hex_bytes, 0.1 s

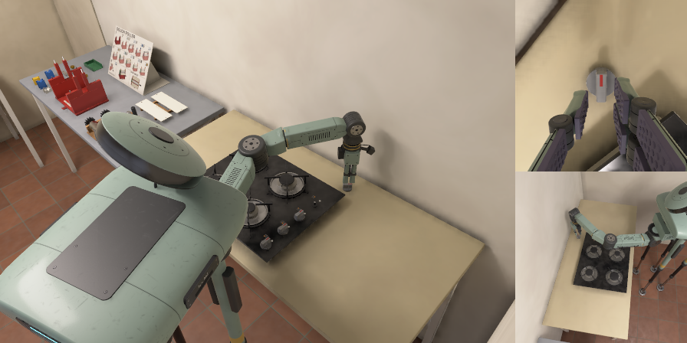R 266 1082 1158, -1 100 1, -4 1 -100, 25. Base. Camera 1972, -5 66 75, 100 8 0

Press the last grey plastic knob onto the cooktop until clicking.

800800800800800800CB8800800800
